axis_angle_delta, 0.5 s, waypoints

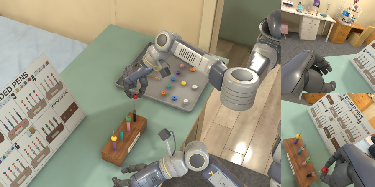R 527 -127 185, 0 -1 -100, 97 25 0, 6, tips 17 31 124, 16 60 126, 7 44 67, -10 41 60, -22 40 54. L 526 192 160, 73 -37 -57, -45 -89 0, 25, tips 15 -27 124, 21 -66 125, 4 -67 125, -12 -67 122, -27 -69 109. Base. Camera 393 808 1111, 9 -71 -70, -99 -12 0

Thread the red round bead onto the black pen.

right position: 0.4 0.1 -3.1; rotation: -0.49 0.87 0.01 3.3; gripper: 0.0; thumb: 0.0 0.5 -0.1; index: 0.1 -0.5 -0.1; middle: 0.0 0.0 0.0; ring: 0.0 0.0 0.0; little: 0.0 0.0 0.0
left position: 0.0 -0.1 0.0; rotation: 1.00 0.04 -0.01 0.1; gripper: 2.5; thumb: 0.0 0.0 0.0; index: 0.0 -0.1 0.0; middle: 0.0 0.0 0.0; ring: 0.0 0.0 0.0; little: 0.0 0.0 0.0
base: 0.0 0.0 0.0
